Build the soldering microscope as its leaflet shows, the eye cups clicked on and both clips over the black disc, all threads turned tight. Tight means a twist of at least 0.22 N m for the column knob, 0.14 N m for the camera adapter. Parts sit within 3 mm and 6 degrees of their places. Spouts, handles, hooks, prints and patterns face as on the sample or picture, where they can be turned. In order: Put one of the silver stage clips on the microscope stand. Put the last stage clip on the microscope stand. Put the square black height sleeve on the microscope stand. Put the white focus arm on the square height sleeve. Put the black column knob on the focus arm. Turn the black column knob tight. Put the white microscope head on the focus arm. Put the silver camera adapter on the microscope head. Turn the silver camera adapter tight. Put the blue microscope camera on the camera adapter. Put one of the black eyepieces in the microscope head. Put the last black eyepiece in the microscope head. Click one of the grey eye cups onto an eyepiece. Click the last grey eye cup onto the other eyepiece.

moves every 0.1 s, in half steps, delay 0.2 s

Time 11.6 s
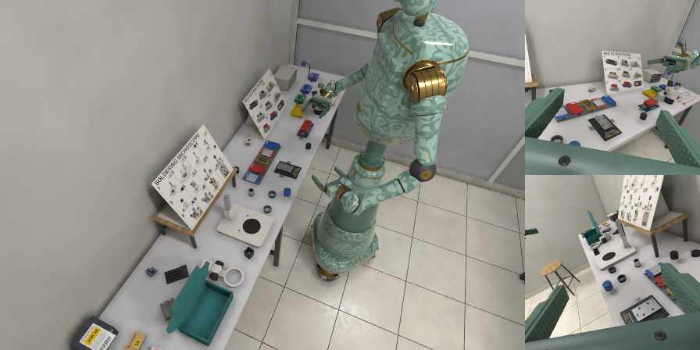C549 R569785610438522425426513566110e654724638 L569778494457509590590500543110e649728452

hold
L498498500
L490494501500498502500
L475488503500496504500
L457478507501494506500e482502496
L440466509503490510500e475500491
L426456509502488512500e471500492
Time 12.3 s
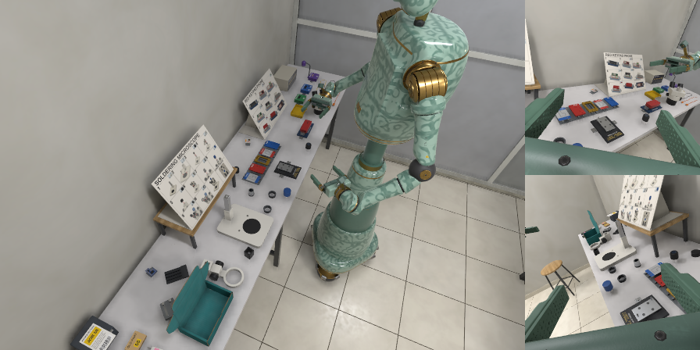C549 R569785610438522425426513566110e654724638 L566777494456509589590501544110e648728452

L414444510502486512500e467500494
L406432511506482513500e461500491
L398418514508480513500e457498491
L393408515511478511500e451496492
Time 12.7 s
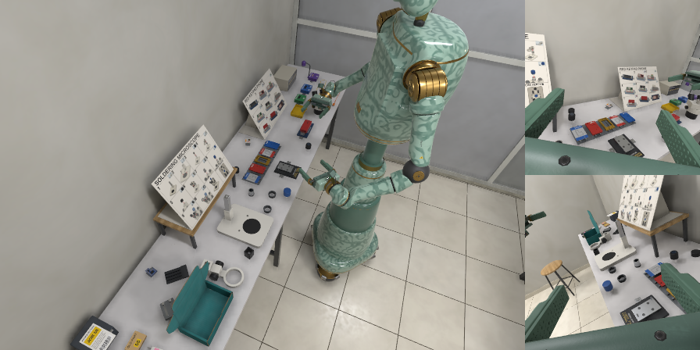C549 R569785610438522425426513566110e654724638 L550768496448503585585508552110e641728451

L391396515515478508500e445494491
L396388513518478504500e443490489
L397382516520476502500e439486488
L405380517521478496500e437482488
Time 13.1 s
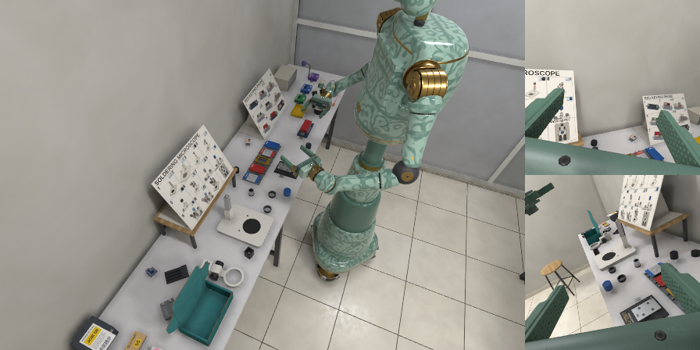C549 R569785610438522425426513566110e654724638 L527748499435491576575510565110e630727448

L415382520524480489500e435478486
L426388525524482485500e433474486
L440400529523486479500e435468486
L451412534520490472500
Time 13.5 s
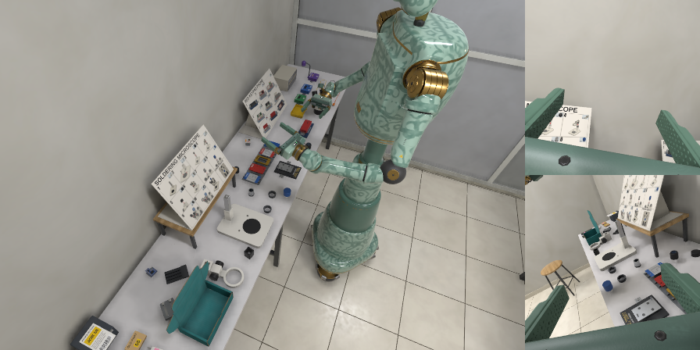C549 R569785610438522425426513566110e654724638 L505722503424482562564496577110e616723445

L467428540514494465500
L484446544509498461500
L502464547503500458500e442448481
L517482544496500453500e447448485
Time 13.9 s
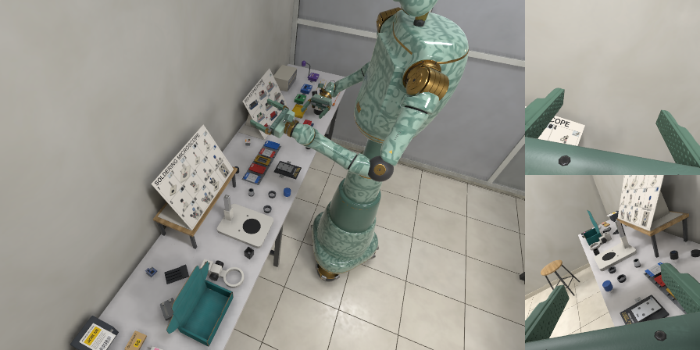C549 R568785610438522425426513566110e654724638 L494702510416490553554473580110e601715442

L528496536490502450500
L536504521484502450500
L540512501480500451500e459428475
L544512485478500451500e463424473
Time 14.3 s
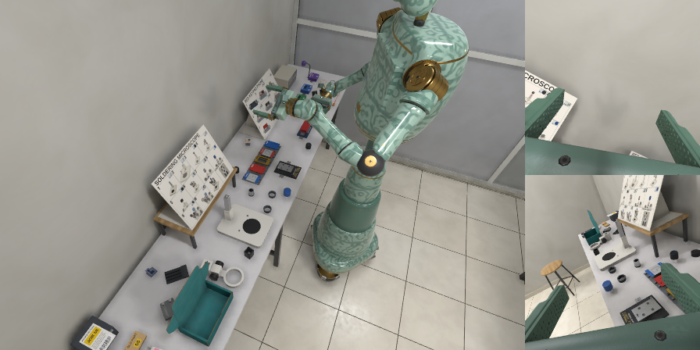C549 R569785610438522425426513566110e654724638 L496697520417519553541457580110e589703439

L548510472476498453500e471426474
L553510464473498456500e479430477
L558506457471498460500e484432480
L558502453470498464500e488436480
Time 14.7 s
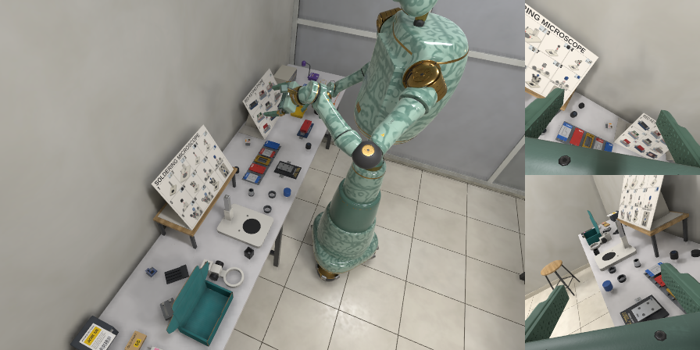C549 R568785610438522425426513566110e654724638 L506699518430554546525457587110e582688433

L559500449470498468500e492440483
L555496448471498472500
L551492448473500474500
L551490450475500477500
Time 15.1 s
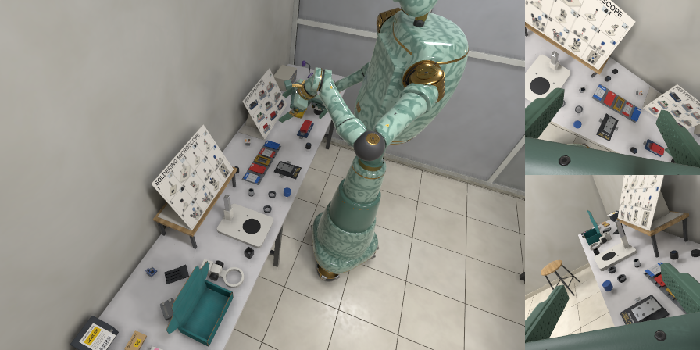C549 R569785610438522425426513566110e654724638 L519700508447579531513472595110e580674429

L544490455476500481500
L537488460480500485500
L530488465483500488500
L526490471485502488500
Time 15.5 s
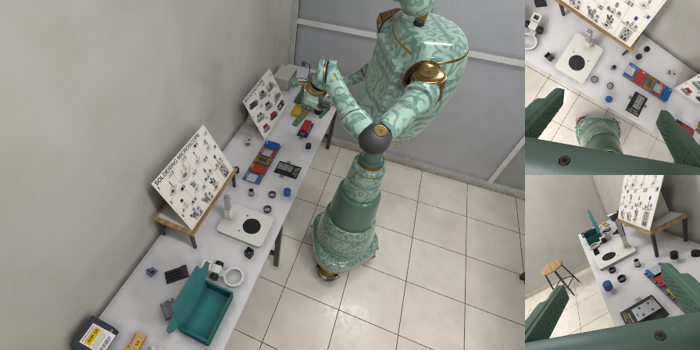C549 R569785610438522425426513566110e654724638 L530698497461591514509489599110e580665426

L519492478489502491500
L512494485493500495500
L507496493
hold
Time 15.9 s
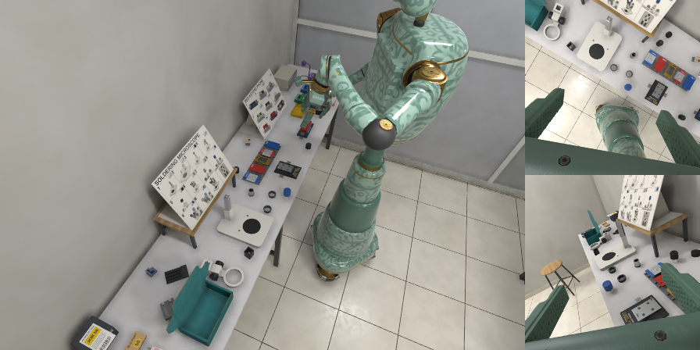C549 R569785610438522425426513566110e654724638 L536696491469595504510499599110e581659424

hold
hold
R498498500
R488492501500502502500
R472484501500504504500e487498504
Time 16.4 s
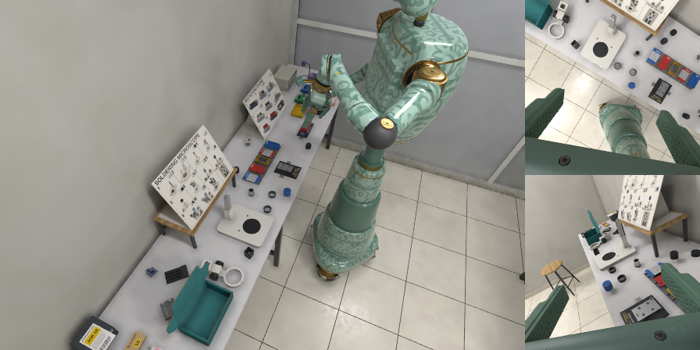C549 R568785610438522425426513566110e654724638 L537695490470595503510500600110e582659424

R454474498499506506500e481498510
R438464498497508508500e474498511
R422452498495512509500e468498514
R410438497495514509500e462494517
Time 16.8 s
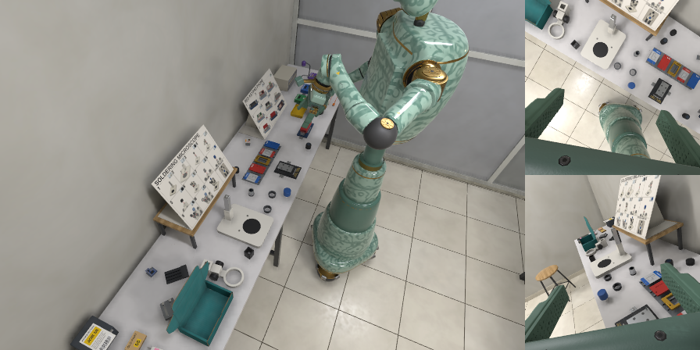C549 R561781610434520427428511568110e652724639 L537695490470595503510500600110e582658424

R402428496493516509500e457492519
R396418495489518507500e451490522
R396412495487518504500e446486526
R396406493486520502500e444482527
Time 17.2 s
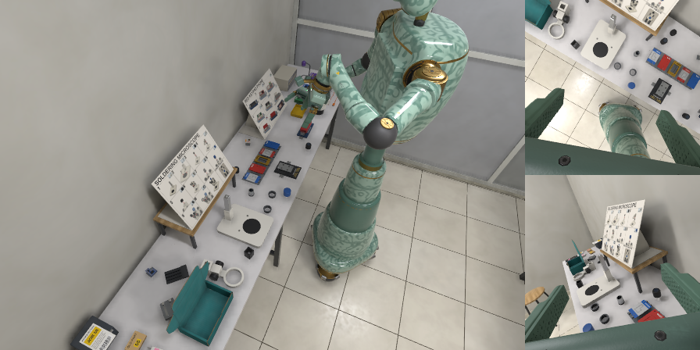C549 R540767609425511434435510575110e643723642 L537695490470595503510500600110e582658424

R400406492482520496500e442476529
R408410491479520489500e440470529
R421416488480520483500e442464531
R433426484481518475500e444458531
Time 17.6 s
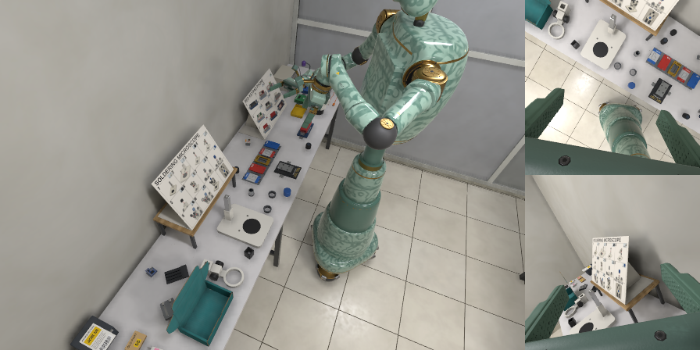C549 R517747607417505445447520582110e631719648 L537695490470595503510500600110e582659424

R450444482482516468500
R468460484485514460500
R488476484490512454500e453440535
R505490489494512449500
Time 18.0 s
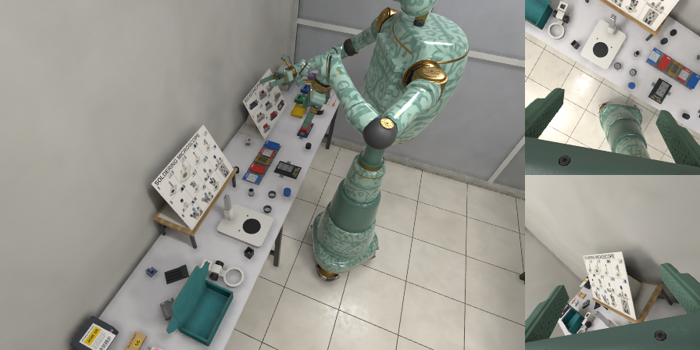C549 R503733603412515455465542584110e618710655 L537695490470595503510500600110e582658424

R519498494499512445500
R528492505502514448500
R531476512506514450500
R533460514510512455500
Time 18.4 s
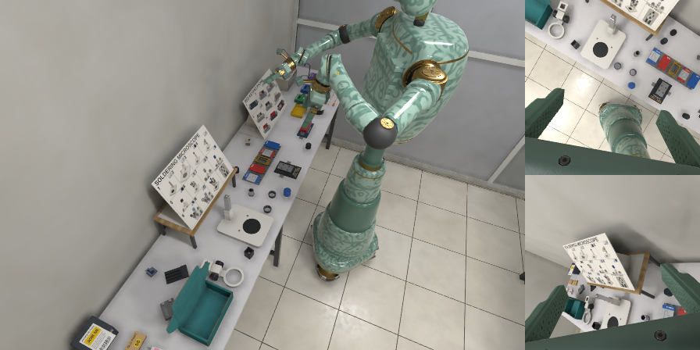C549 R504730602420546463492554584110e609696662 L537695490470595503510500600110e582658424

R536450515513508459500
R544446516517506464500
R552444519518502466500e482442512
R558446519518500470500e487442510
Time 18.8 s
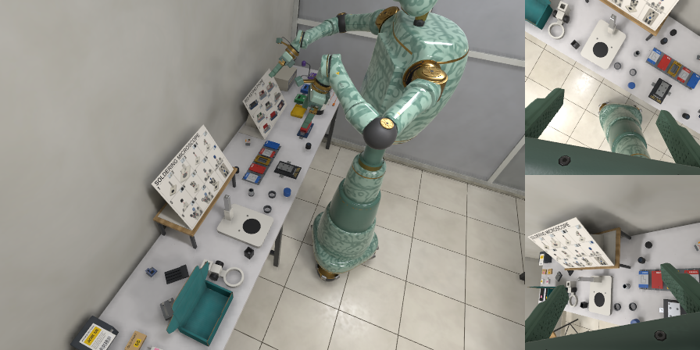C549 R512721605436573474516545588110e603684666 L537695490470595503510500600110e582658424

R560446523522498472500
R559450525523496475500
R555454525521494478500
R551456524520494482500
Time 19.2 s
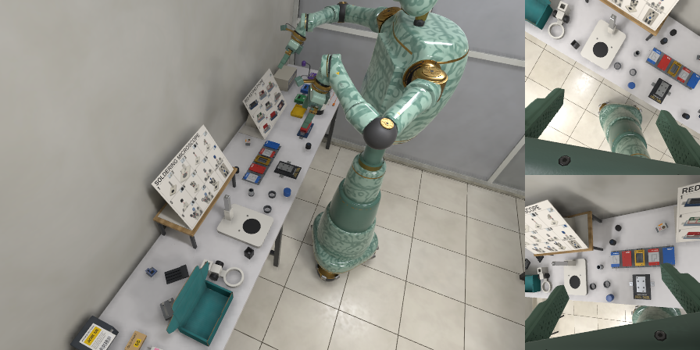C549 R525709610454588486524527593110e600672668 L537695490470595503510500600110e582658424

R546460522520494484500
R538464521518494488500
R532470518515494490500
R524476515511494491500
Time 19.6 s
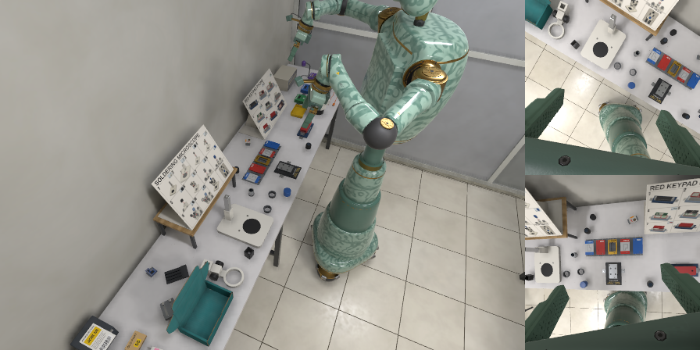C549 R536700615466594499522510597110e601664670 L537695490470595503510500600110e582658424

R517482512509496495500
R511490507504498497500
R506494503502498498500
R502498500
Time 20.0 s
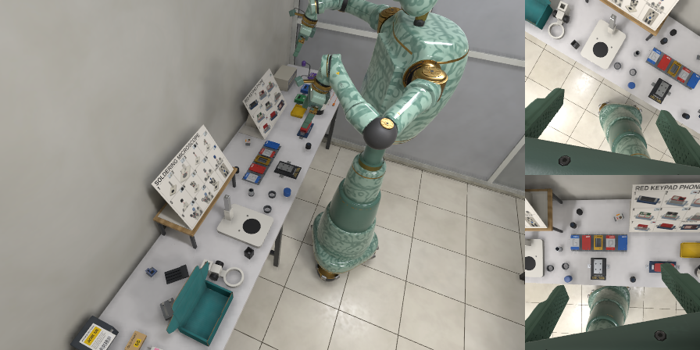C549 R541696618470595505519501598110e601660671 L537695490470595503510500600110e582658424

hold
hold
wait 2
R500506500e500506500 L500504500e498510502
R500512500e498514498 L500512500e498516502
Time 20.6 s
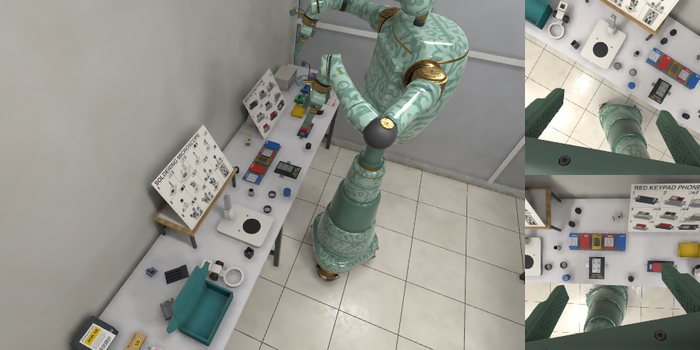C549 R541695618471595505518500598110e601659671 L537695490470595503510500600110e582658424

R500518500e500522500 L502520500e500520500
R502524500e500526500 L502524500e500522500
R502530500e500532500 L500530500e500530500
R502534500e500536500 L500536498e500534500
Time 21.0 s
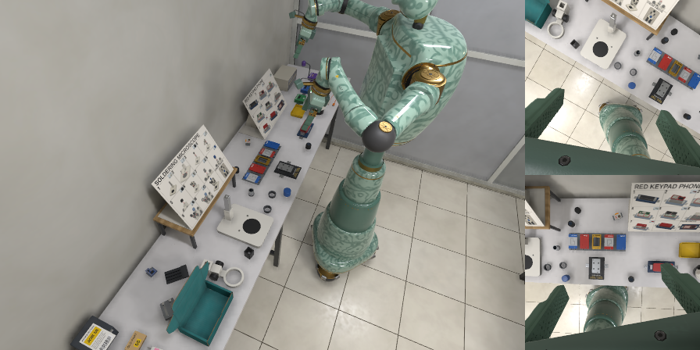C549 R541699618471595505518500598110e601662671 L537699490470595503510500600110e582661424

R500542500e500540500 L500542500e500538500
R500550500e500546500 L502548500e500544500
R500550500e500546500 L502548500e500544500
R502548500e500546500 L500548500e500546500
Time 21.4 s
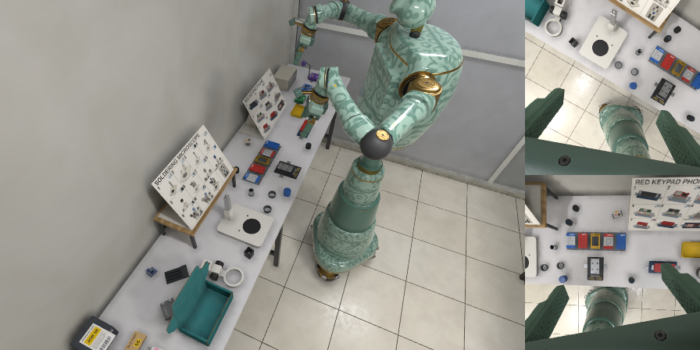C549 R541708618471595505518500598110e601670671 L537708490470595503510500600110e582669424

R502546500e500546500 L500546500e500546500
R500540500e498542500 L502540500e500540500
R500538498e498542500 L502538500e500538500
R502536498e498538500 L500538500e498538500
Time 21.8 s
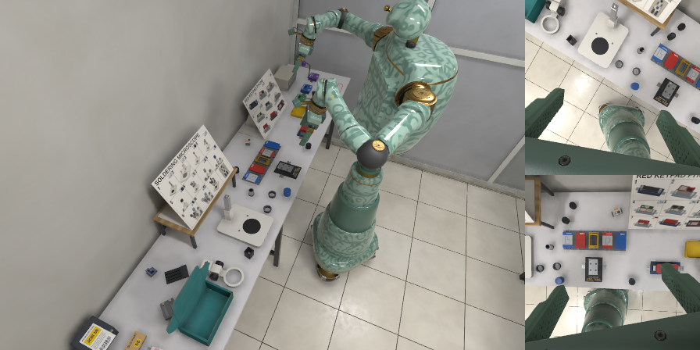C549 R541718618471595505518500598110e601680671 L537718490470595503510500600110e582679423

R502538500e500538500 L500538500e498538500
R500542500e500544500 L502542500e498542500
R500540500e498540500 L500538498e500540500
R500540500e500540500 L500540498e498538500
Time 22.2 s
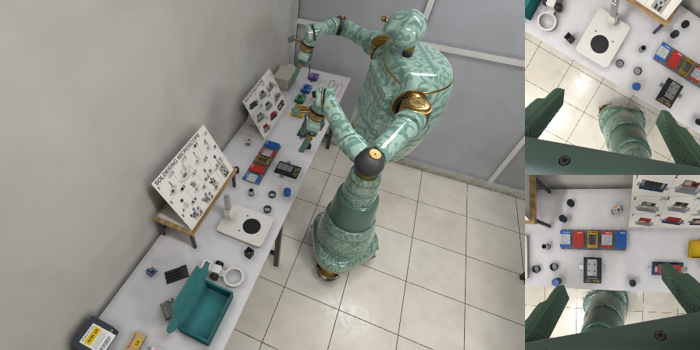C549 R541727618471595505518500598110e601689671 L537727490470595503510500600110e582688423

R502540500e498542500 L502540500500500498500e498540500
R502542500e498544500 L502542500e498542500
R500542500e498544500 L500544500e498542500
R500542500e498542500 L500542500e498542500
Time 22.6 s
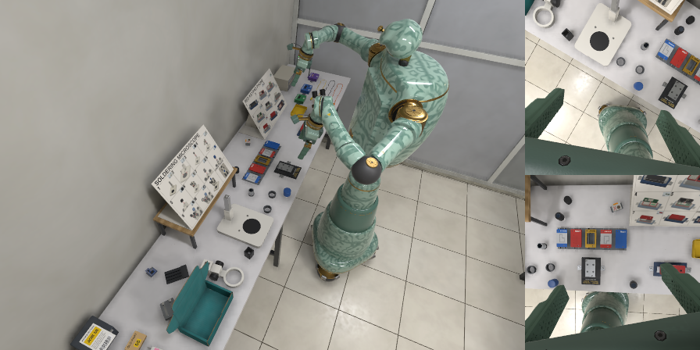C549 R541737618471595505518500598110e601699671 L537736490471596503510500600110e581697423

R500540500e498538502 L500538500e498540500
R502542500e498542502 L500542500e498542500
R502540500e498544502 L500542500e498542500
R500542500e498544502 L502542500e498542498
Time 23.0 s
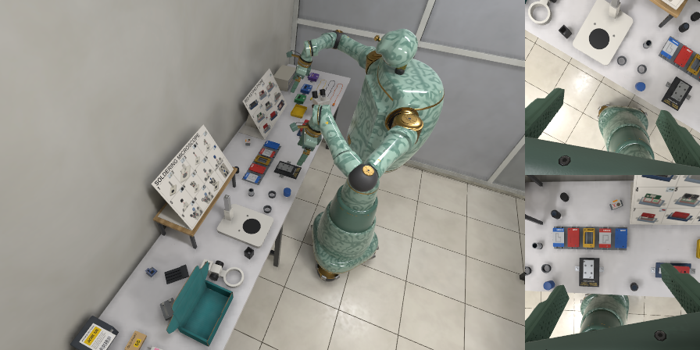C549 R541746618471595505518500598110e601708671 L537746490471596503510500600110e581706423

R500544500e498544502 L502544500e498544498
R502544500e498544502 L500544500e496544500
R500542500e496544501 L500542498e496542500
R500542500e496544501 L500542498e496542498
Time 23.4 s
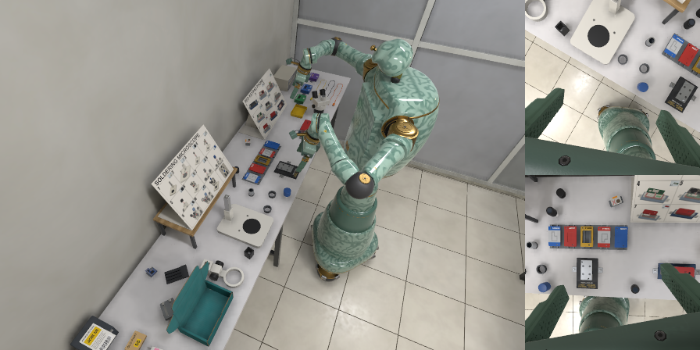C549 R541756618471595505518500598110e600718671 L537756490471596503510500600110e580716423

R500544500e496544501 L500544500e496544500
R500542500e496544501 L502542500e496544500
R500540500e496542501 L502540500e496542498
R502544500e496544501 L500544500e494542497
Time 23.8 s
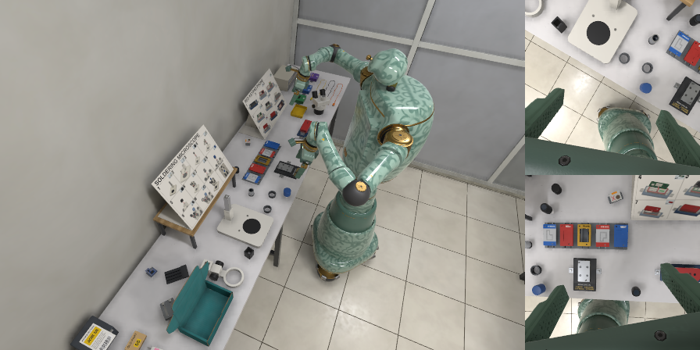C549 R541766618471595505518500598110e600728672 L537766490471596503510500600110e579725422

R502546500e496546501 L500546500e494544499
R500544500e496544501 L500544500e494544497
R500542500e496542501 L500540500e494542497
R502542500e496542501 L502542500e494542497
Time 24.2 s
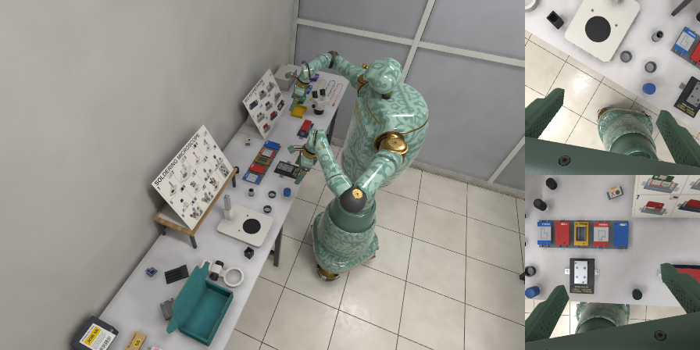C549 R541775618471595505518500598110e599738672 L537775490471596503510500600110e578735422

R502542500e496542501 L502542500e494542497
R500540500e494540501 L500540500e494540497
R500540500e494542501 L500540500e492540497
R502538500e494542503 L502538500e492540497
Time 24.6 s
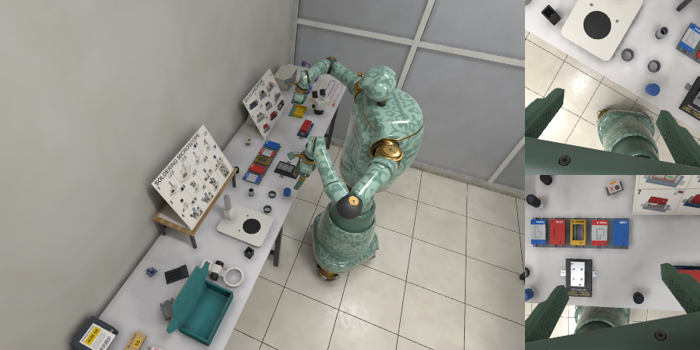C549 R541785618471595505518500598110e598747673 L537785490471596503510500600110e577744421

R502534500e492540503 L502534500e492538497
R502526500e492534501 L502526498e494532499
R502520500e494526501 L500520498e496524500
R502514500e498516500 L500514500
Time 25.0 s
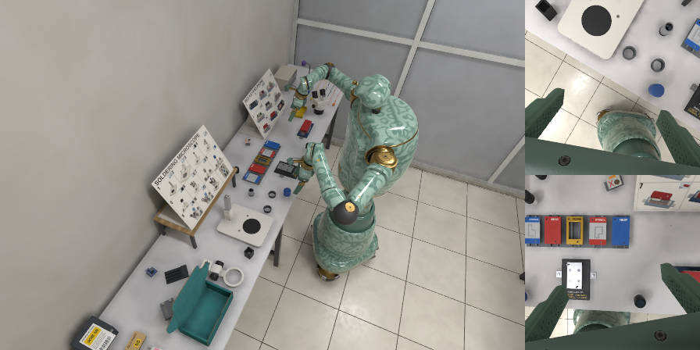C549 R541793618471595505518500598110e597756674 L537793490471596503510500600110e575753421

R502508498 L502508500
hold
hold
R500502500
